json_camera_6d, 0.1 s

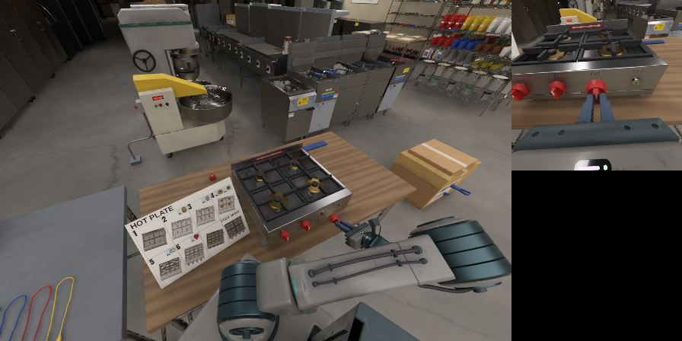R 356 225 812, -43 -23 87, 88 -33 34, 11. Base. Head -53 43. Camera 860, 0 -74 -68
{"arm": {"position": [0.356, 0.225, 0.812], "rotation": [-0.205, -0.916, -0.346, 0.881, -0.326, 0.342], "gripper": 0.011}, "base": [0.000, 0.000, 0.000], "head": [-0.928, 0.745]}

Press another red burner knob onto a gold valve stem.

{"arm": {"position": [0.347, 0.234, 0.847], "rotation": [-0.195, -0.919, -0.342, 0.893, -0.310, 0.325], "gripper": 0.000}, "base": [0.000, 0.000, 0.000], "head": [-0.927, 0.745]}
